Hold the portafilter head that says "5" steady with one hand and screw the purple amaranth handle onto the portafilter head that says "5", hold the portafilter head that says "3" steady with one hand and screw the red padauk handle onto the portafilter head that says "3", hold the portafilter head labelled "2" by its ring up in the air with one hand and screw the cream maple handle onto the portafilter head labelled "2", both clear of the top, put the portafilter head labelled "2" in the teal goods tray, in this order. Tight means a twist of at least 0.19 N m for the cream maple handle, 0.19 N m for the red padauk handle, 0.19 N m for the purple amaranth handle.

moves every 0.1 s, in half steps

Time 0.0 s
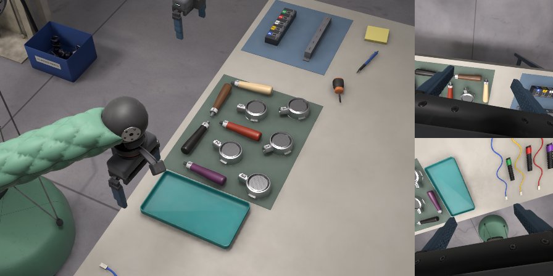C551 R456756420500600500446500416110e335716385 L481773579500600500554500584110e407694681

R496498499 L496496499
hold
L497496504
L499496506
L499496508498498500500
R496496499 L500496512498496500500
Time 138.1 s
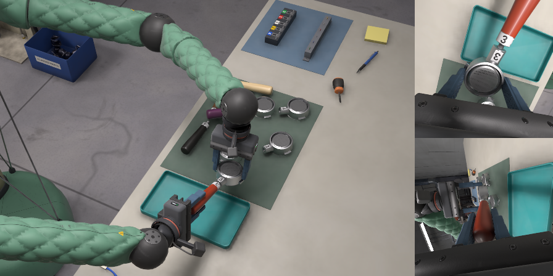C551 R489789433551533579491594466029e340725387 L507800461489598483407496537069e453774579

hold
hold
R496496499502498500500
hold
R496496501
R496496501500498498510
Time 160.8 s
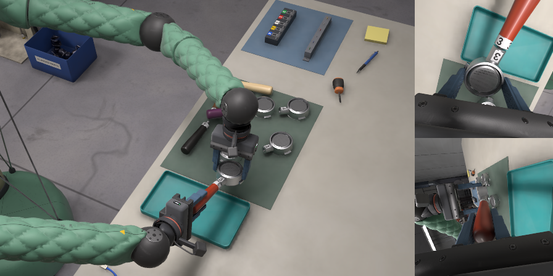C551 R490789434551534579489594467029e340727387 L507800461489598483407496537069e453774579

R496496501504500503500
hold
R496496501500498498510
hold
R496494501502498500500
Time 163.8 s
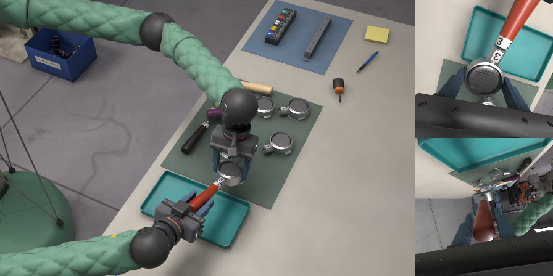C551 R490789434551533579414510551039e334779384 L507800460489598483407496537069e453774579

R496496501443462411500
R496496501444462413500e521532528
R498496500443462411500
R498496500443464411500
R498496502442464413500
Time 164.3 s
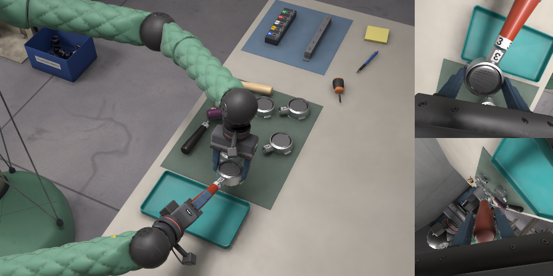C551 R490789434551533579451587496039e335788388 L507800461489598483407496537069e453774579

R496496501445464417500
R496496499456470429500
R496496499468480450479
R498496500484490475500
hold
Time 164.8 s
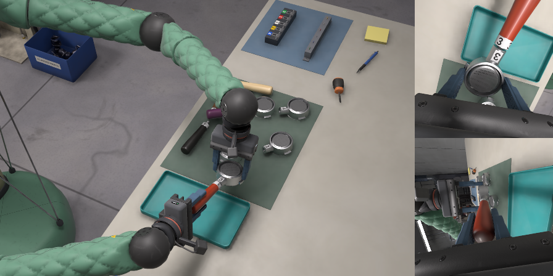C551 R490789434551533579498593462029e336793391 L507800461489598483407496537069e453773579

hold
hold
hold
R496496499508506512500
R496496501522514534500
R496494501537524557500e514480502
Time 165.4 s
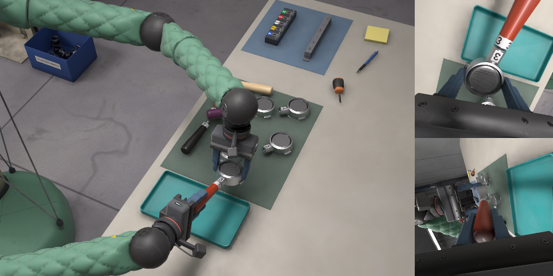C551 R490789434551533579485594470029e336792390 L507800461489598483407496537069e453774579

R496494501548530573500
R496496499557534583500
R498496500558536587500
R498496500558536587500e514468500
R496496501556536585500
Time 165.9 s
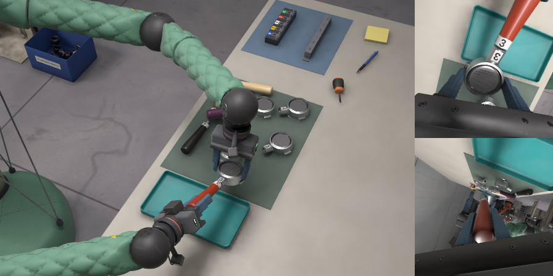C551 R490789434551533579418546534029e335784386 L507800461489598483407496537069e453773579

R496494501557536589500
R496494501559536590500
R496496501561538592500
R496496501561538592500
R498494502561538594500e521466508
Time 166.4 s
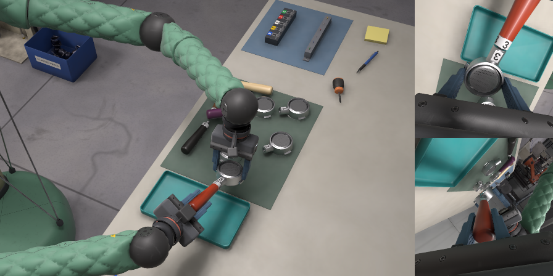C551 R490789434552533579441448561029e334775383 L507800461489598483407496537069e453773579

R498494502559536592500
R496496501561538592500e523464508
R496496501561538592500
R496494499561536592500
R498494502563538594500
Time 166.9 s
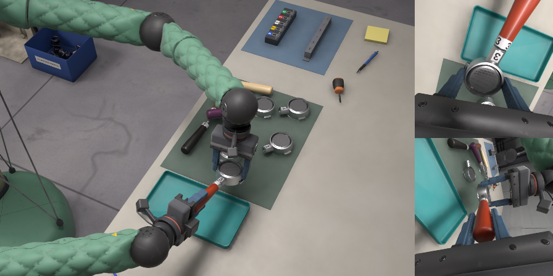C551 R490789434552534579530407520029e334762380 L507800461489598483407496536069e453773579

R498496502561538592500e526468517
R496494501561538592500 Le496506477
R496494501561536590500e527466519
R498498502561536590500
R498492502559538590500
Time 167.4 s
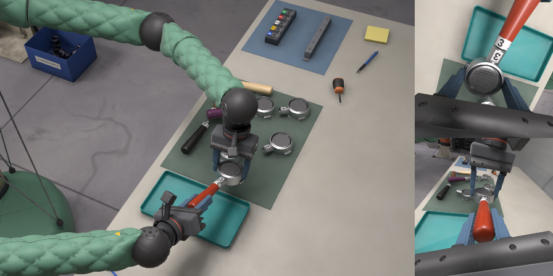C551 R490789434551534579586471457029e336748381 L507800461489598483407496537069e453773579

R496496501561538592500
R496494501561538592500
R498496502561538592500
R498496502563538594500
R498496502561538592500e537470533
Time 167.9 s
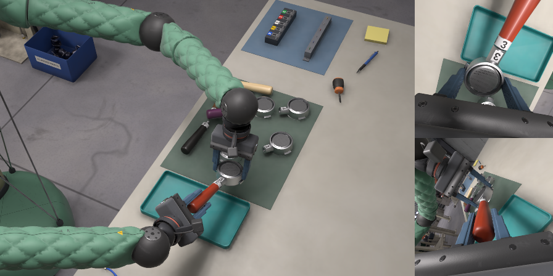C551 R490789434551533579544569442029e338736383 L507800461489598483407496537069e453773579

R496496501559536590500
R496494501550530576500
R496494501539522556500
R496496501521510530500
hold
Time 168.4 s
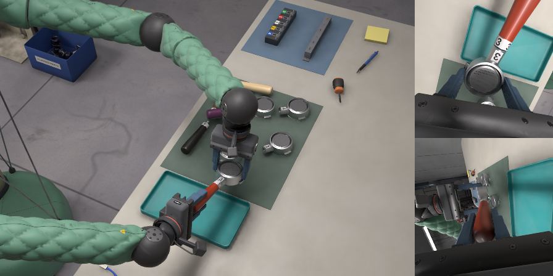C551 R490789434551534579489594467029e341727387 L507800461489598483407496537069e453774579

hold
R496496501502498498510
hold
hold
hold
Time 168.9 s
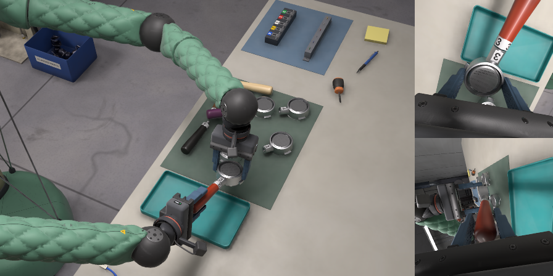C551 R490789434551533579489594467039e341727387 L507800461489598483407496537069e453774579

hold
R498498500492494486500
R496496499479486468500
R496496499463478445500
R496498499449468422500
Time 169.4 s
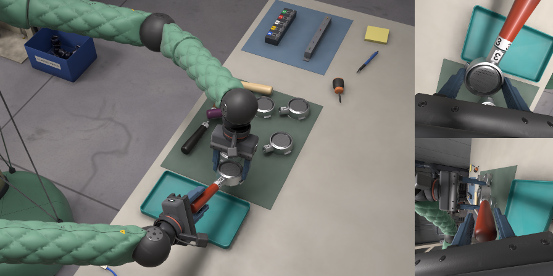C551 R490789434551534579524583450039e340730386 L507800461489598483407496537069e453774579

R496498499443462411500
R496498499441460408500
R496498499439462406500e510562502
R496496499441462408500
R496496501439460408500
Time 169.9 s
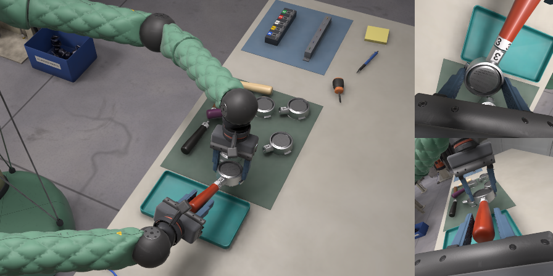C551 R490789434550534579585497447039e337743382 L507800461489598483407496537069e453774579

R498496502439460406500
R498496500439462406500
R496498499441462406500
R496496499441460406500e514562515
R496498499441462408500
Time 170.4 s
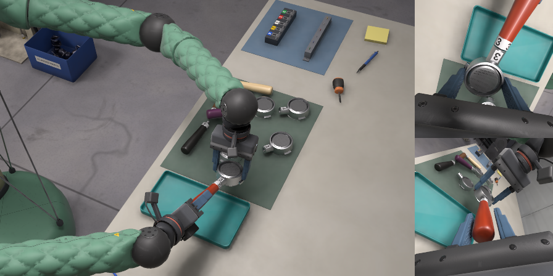C551 R490789434551533579551414504039e335757381 L507800460489598483407496537069e453774579

R498494502439462406500
R498496502439460406500
R498496500441462408500
R496498499439462406500e517554521
R496496501439460406500
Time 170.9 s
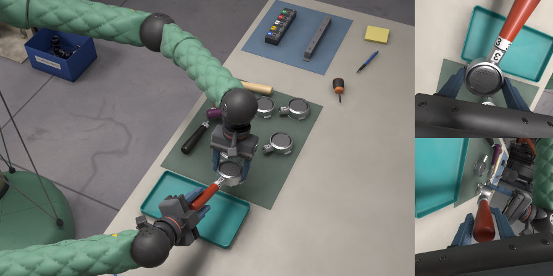C551 R490789434551534579459429557039e334769382 L507800460489598483407496537069e453774579

R496494501439460406500
R496498501441462408500
R498498500441460406500e521542528
R498496502441460408500
R498496502441462408500
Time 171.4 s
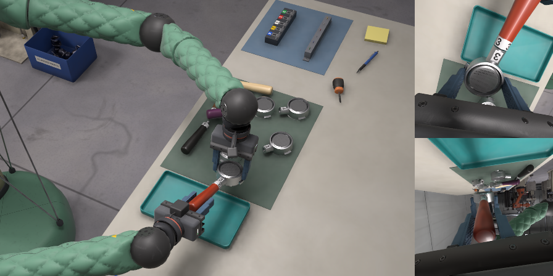C551 R490789434551533579414524545039e335780385 L507800461489598483407496537069e453774579

R496496501443462411500
R496496499444464413500
R498496500443464411500
R498498502443464411500
R498496502447466420500
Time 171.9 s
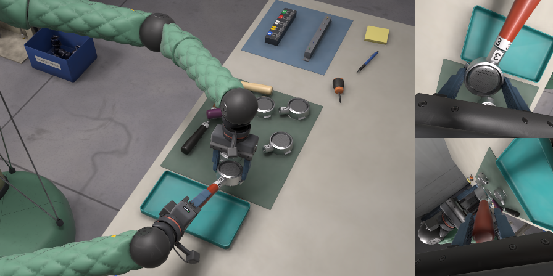C551 R490790434551533579461591487039e336790389 L507800461489598483407496537069e453774579

R496496499457472434500e522516524
R496496499471480454479
R496496499486490477500
hold
hold
